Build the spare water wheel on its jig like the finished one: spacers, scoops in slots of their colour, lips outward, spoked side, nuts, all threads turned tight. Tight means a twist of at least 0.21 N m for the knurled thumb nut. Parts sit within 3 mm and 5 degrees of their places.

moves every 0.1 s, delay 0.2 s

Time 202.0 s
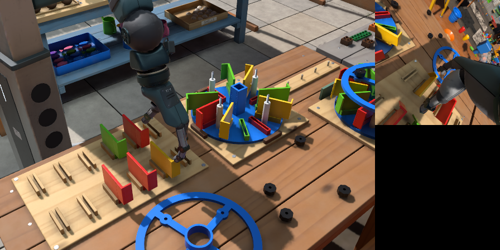C539 R483643414473595515568530434096t515489623i521602625m504604625e437527479

R500500500
hold
hold
R500508500
R500517500500501500500
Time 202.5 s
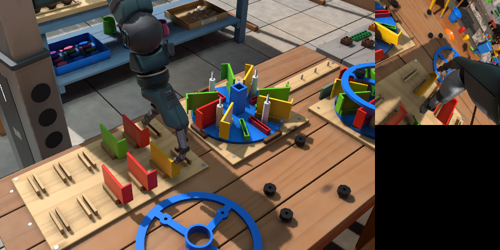C539 R483643415473595514569530433096t515489623i521602625m504604625e437527479

R500523500
R500523500
R500520501
R500515501
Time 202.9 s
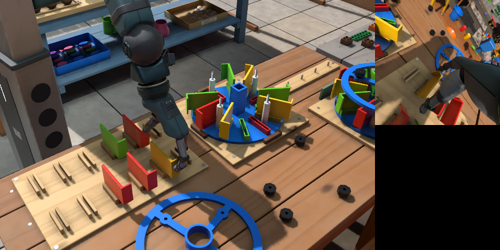C539 R483652415473595515568530433096t515489623i521602625m504604625e438533477

R500509500
R500503500
hold
Rt500509501i500496500m500495500
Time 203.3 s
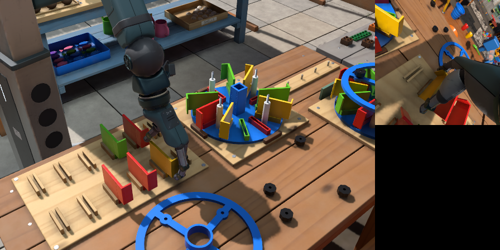C539 R483656415473595515568530433096t515489623i521602625m504604625e439536476

Ri500490500m500488500
Rt500506501i500492500
Rt500506502i500502500m500502500
Rt500515503i500499501m500504500
Rt500523503i500493503m500501501
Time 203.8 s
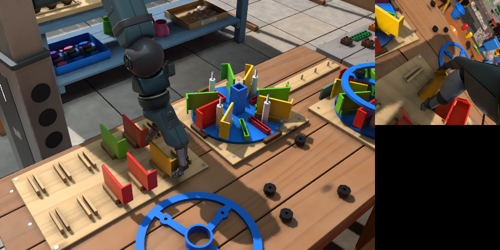C539 R483656415473595515568529433089t516493624i521597626m504596625e439536476

Ri500488503m500496500
Rt500519501i500484503m500493500
hold
Ri500486503m500495500
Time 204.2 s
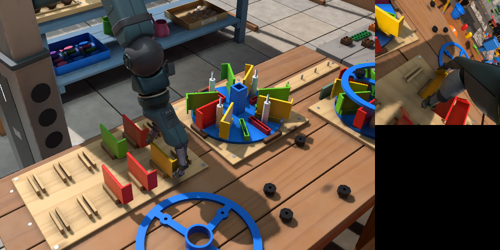C539 R483655415473595515568529433088t516497625i521602626m504599626e439536476

Rt500520501
R500498501
R500484501i500488502
R500466501500500500500
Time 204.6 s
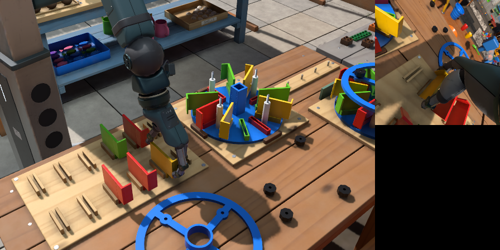C539 R483655415474595515568529433087t516496625i521600626m504597626e439536476

R502451501501502500500
R503446504503506499500
R508449510507516497500t502523502m500499500
R512456518511527496500
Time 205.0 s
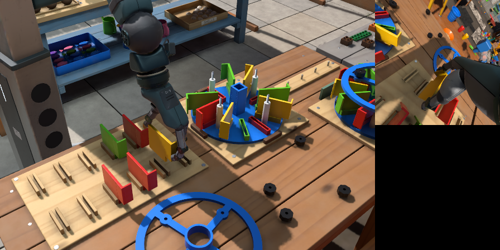C539 R484637415475595517565530430088t514495624i521599626m504596626e436524481

R515470524513535496500
R516482528514538496500
R515492529514540498500
R514496530513540499500
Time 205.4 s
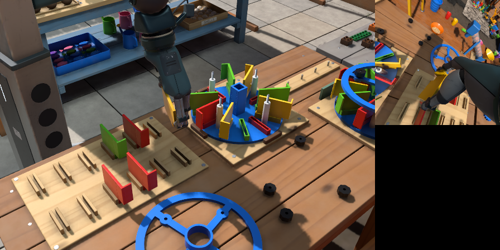C539 R490623426495591541530541414088t514495624i521599626m504596626e436516487

R513499531512541500500
R512500532511541501500
R511501534510542503500
R511500535509541505500t504523502i499489502
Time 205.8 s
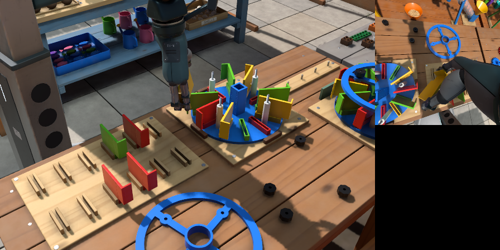C539 R496622438521583551485555418088t514495624i521599626m504596626e438514490

R511500536508541506500
R510500536506541508500
R509499537505542509500
R509499538503541511500
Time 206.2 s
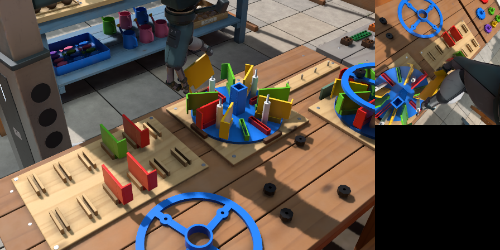C539 R502622453544580541439560449088t516494624i521599626m504596626e441511496

R509500538501540512500
R508504537499539513500
R506515533498534512500
R504528525497527511500
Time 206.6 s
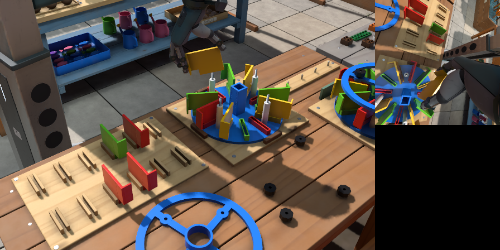C539 R506623468548587515413549497088t516494624i521599626m504596626e446509504

R502539513498516507500
R500543504t501523502i499489502
R499537500500501500500
R499528499
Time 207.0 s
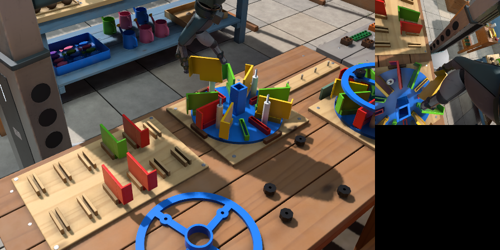C539 R507636477538592497411537525088t516494624i521599626m504596626e454516508

R499515499
hold
hold
hold
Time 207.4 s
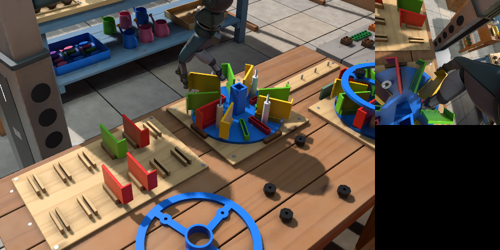C539 R507646476538592497411538525088t516494624i521599626m504596626e458524505

hold
R500500500
R499502500
R499504501
R498505501
R499505500
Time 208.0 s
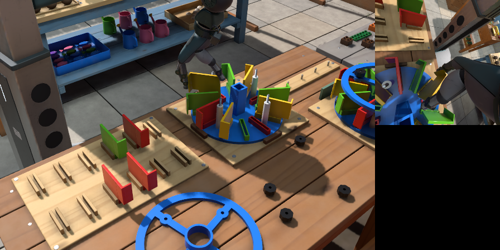C539 R507646476538592497411538525088t516494624i521599626m504596626e458524505

R499504500
R500502501
R501501502499501500500
R501501503
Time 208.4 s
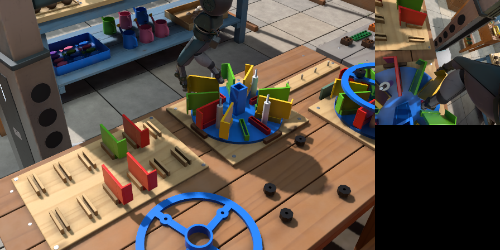C539 R506648477538592497411538525088t516494624i521599626m504596626e459525505

R501501503
R500502502
R498501500t500523502
R497501499
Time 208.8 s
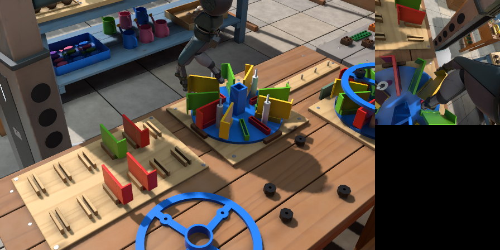C539 R506649478538592496411538526088t516494624i521599626m504596626e459525505

R497501499
R497501500
hold
R499500500
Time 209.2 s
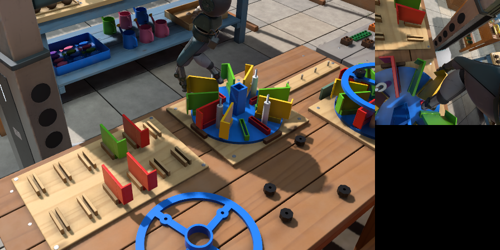C539 R505649478538592496411538526088t514495624i521599626m504596626e459525505

R500501500
R500502500
R501503500
R502504499501499502500t503523502
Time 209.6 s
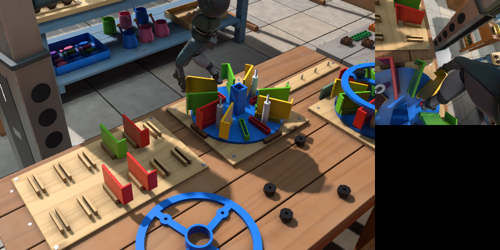C539 R505650478538592496411538526088t514495624i521599626m504596626e459525505

R503505499502499504500
R504506498503500505500
R504505498503500506500
hold
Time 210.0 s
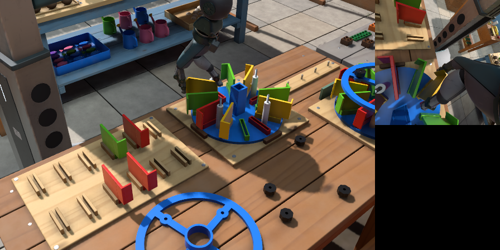C539 R506652477535594499410534526088t515494624i521599626m504596626e461529504

R501501500501500501500
R501500500
hold
Rt501518502i500492502
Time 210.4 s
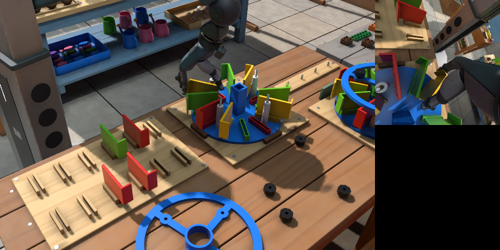C539 R506652477530595501408529527088t516494624i521599626m504596626e462532503

Rt500507501i500497501
Rt500499500i500501500m500501500
Rt500496500i500502499m500503500
Rt500495499m500505500
Rt500497500m500504500
hold
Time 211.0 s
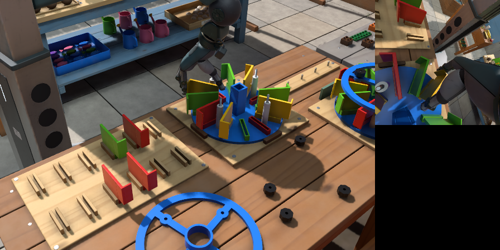C539 R506653477531595501408529527093t515491624i521600626m504598626e462532503

hold
Ri500503499
R500498500
R501495500
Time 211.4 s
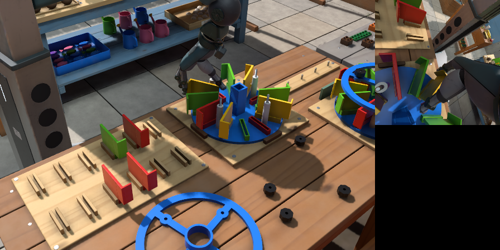C539 R506652477531595501408529527096t515489624i521599626m504601626e462532503

R500483500i500503499
R500469500500499500500
R499463501502490496500i500502499
R499464503503479491500t500499500m500501500
